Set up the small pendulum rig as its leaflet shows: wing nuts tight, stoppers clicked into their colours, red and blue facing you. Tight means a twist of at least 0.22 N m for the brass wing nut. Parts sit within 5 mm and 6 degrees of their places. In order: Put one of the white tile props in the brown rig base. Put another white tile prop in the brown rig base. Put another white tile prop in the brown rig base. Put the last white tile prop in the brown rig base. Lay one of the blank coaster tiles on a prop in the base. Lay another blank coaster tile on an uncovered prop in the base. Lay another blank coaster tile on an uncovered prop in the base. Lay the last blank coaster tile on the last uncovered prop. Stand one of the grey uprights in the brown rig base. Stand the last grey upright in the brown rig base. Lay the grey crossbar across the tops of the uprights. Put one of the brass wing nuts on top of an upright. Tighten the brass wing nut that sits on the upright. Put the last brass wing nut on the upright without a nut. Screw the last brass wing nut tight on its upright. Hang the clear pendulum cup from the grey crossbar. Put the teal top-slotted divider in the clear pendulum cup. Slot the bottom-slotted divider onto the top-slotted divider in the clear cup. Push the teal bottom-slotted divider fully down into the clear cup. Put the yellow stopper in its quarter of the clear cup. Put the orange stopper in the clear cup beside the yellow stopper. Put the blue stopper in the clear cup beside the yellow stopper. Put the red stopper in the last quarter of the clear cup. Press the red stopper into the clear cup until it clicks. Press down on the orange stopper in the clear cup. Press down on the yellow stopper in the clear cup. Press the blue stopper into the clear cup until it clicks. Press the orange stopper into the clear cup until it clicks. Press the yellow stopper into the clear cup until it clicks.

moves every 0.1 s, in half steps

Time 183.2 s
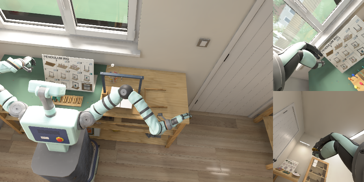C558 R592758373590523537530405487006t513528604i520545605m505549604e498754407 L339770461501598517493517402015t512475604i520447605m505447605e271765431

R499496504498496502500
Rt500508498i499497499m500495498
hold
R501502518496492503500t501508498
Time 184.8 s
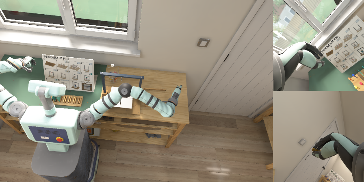C558 R586771430539555574531417546006t512528604i520545605m506549605e498755411 L339770461501598517493517402015t512475604i520447605m505447605e270764431

R461506562484466500500
R454506557484464498500
R452506556484464498500
R452506558484464498500
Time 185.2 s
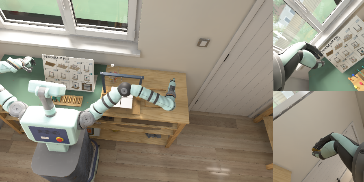C558 R575774444520564574516423562006t512528604i520545605m506549605e497755412 L339770461501598517493517402015t512475604i520447605m505447605e270764431

R454504557484464498500
R453504553484466498500
R452506547482466499500
R449506538481466497500t502512496m499493496
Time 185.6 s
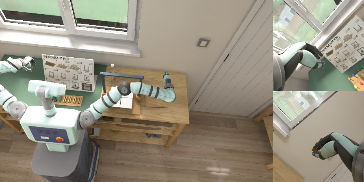C558 R565776455502574567497433574006t512528604i520545605m506549605e496756414 L339770461501598517493517402015t512475604i520447605m505447605e270764431

R448506530481466495500
R449506526481468493500
R449504524481468493500
R447504526481468493500
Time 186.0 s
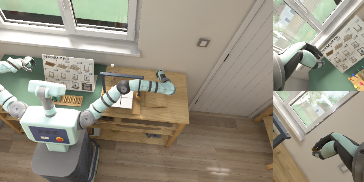C558 R554779461491583555474445579006t513528604i520545605m505548604e495755416 L339770461501598517493517402015t512475604i520447605m505447605e270764431

R447506526481468495500
R449506522481468493500
R452504519480468491500
R455504513480470491500
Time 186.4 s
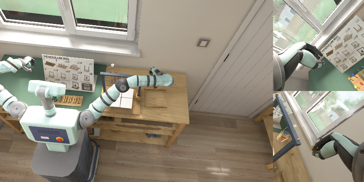C558 R543781466485591539452459578006t513528604i520545605m505548604e493755419 L339770461501598517493517402015t512475604i520447605m505447605e270764431

R460504504478472487500t501510497i498496498m500494497
R461502498478474485500t501511496i498495498
R461502498478474485500t501512496
R462502500478472485500t501511497
